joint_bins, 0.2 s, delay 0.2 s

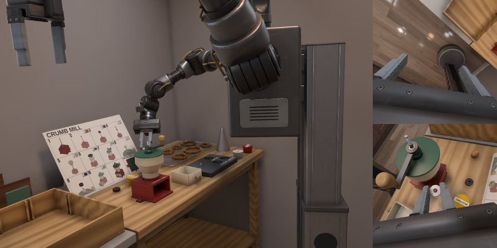R joints 93 53 -120 89 -35 40 -140, 518 -284 174, -9 70 -71, 99 13 0, 22. L joints -21 147 29 91 -83 51 120, 462 429 546, 0 0 -100, 0 -100 0, 110. Torso joints 817. Base. Camera 57 1052 539, 20 -96 -20, -98 -19 -6

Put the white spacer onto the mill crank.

138 113 124 128 119 142 116 1 128 128 128 128 128 128 128 255 128 128 128 128
